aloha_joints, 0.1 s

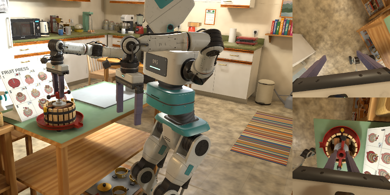R joints 95 30 -82 61 -92 102 10, 589 -246 166, -1 0 -100, 36 -93 0, 35. L joints -39 136 39 83 125 -86 21, 493 355 244, 0 0 -100, 0 -100 0, 128. Torso joints 318. Base. Camera 962 1222 630, -51 -81 -30, -85 52 4
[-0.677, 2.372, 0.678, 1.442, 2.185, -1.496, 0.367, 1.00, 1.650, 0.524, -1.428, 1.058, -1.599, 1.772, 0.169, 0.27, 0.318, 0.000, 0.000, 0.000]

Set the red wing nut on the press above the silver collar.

[-0.677, 2.373, 0.678, 1.441, 2.185, -1.496, 0.366, 1.00, 1.645, 0.524, -1.423, 1.057, -1.601, 1.771, 0.531, 0.00, 0.318, 0.000, 0.000, 0.000]
